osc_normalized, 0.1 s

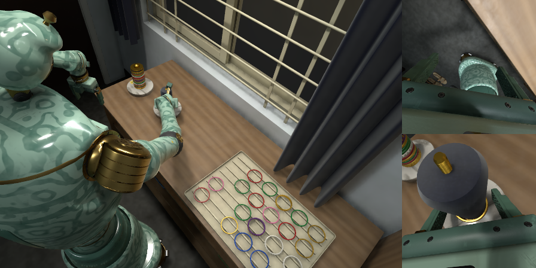R 659 16 60, 64 37 -68, 50 -87 0, 82. L 423 279 166, 1 0 -100, 17 -98 0, 110. Base. Camera -132 -501 980, 58 23 -78, 42 -90 5

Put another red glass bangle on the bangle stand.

[-0.030, -0.018, 0.024, 0.000, 0.000, 0.000, -0.49, 0.000, 0.000, 0.000, 0.000, 0.000, 0.000, -1.00, 0.000, 0.000, 0.000]
